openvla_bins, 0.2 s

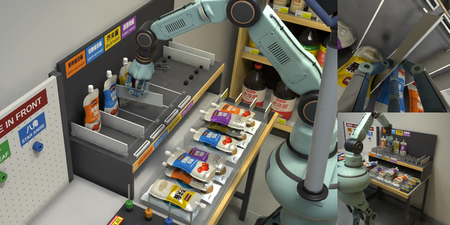R -117 -73 1678, -20 73 65, -31 58 -75, 0, tips 0 -9 146, 4 4 146, -6 4 145. Base. Camera 1214, 4 -80 -60

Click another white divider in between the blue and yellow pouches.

128 130 131 124 123 128 75 128 128 128 128 128 128 128 128 128 128 128 128
